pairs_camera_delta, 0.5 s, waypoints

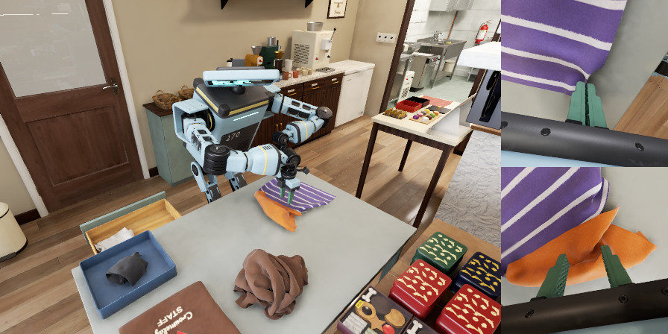R 162 140 1255, -1 85 52, 50 46 -74, 46. L 182 37 1543, 12 90 41, -73 -20 65, 2. Base. Camera 1649, 0 -86 -51

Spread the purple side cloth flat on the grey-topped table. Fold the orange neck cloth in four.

R: position x=+1 y=+28 z=+18 rotation rx=-0.1 ry=-1.1 rz=-0.7 | L: position x=+0 y=+0 z=+0 grip=-1 | base forward=+0 left=+0 turn_left=+0.0
